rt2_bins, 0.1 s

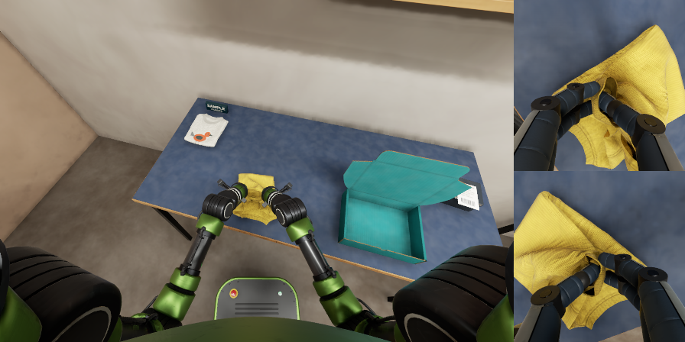R 461 -56 72, 33 0 -94, -71 -66 -24, 0, tips 0 -6 146, 12 7 148, -12 10 147. L 476 73 70, 33 0 -94, 71 -66 24, 0, tips 0 4 146, 12 -8 148, -12 -9 145. Base. Head 0 58. Camera 101 0 880, 53 0 -85, 0 -100 0

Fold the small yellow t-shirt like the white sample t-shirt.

0 123 128 123 127 122 129 255 128 128 128 128 128 128 128 128 128 123 128 123 129 122 127 255 128 128 128 128 128 128 128 128 128 128 128 128 128 128
